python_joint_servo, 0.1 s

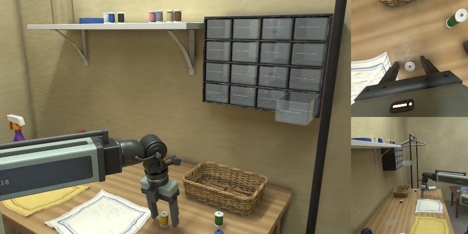R joints 76 26 6 -80 -32, 213 -568 785, 14 -15 -98, -70 -71 1, 69. Torso joints 536. Camera -641 -434 1363, 94 -19 -27, -20 -98 0
arm.servo_j([1.334, 0.026, 0.100, -1.397, -0.564])
arm.gripper.move(0.069)
torso.move(0.536)

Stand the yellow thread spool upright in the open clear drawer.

arm.gripper.move(0.036)
